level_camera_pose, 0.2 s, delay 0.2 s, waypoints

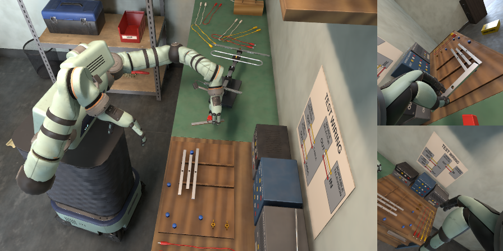R -173 680 549, 0 100 0, 95 0 -30, 81, tips 13 -10 103, 18 89 104, 3 90 105. L 104 1010 897, 1 100 -3, -18 3 98, 7, tips 13 -30 105, 19 -48 105, 4 -49 105. Base. Camera 1134, 0 76 65, 100 1 0
R457670387500600500595500470081t500500500i500500500m500500500 L526752474501600497482503598007t500500500i500500500m500500500 B500500500

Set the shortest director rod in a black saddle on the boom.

L529752484500600497511503599000t502478491i498514494m500508496
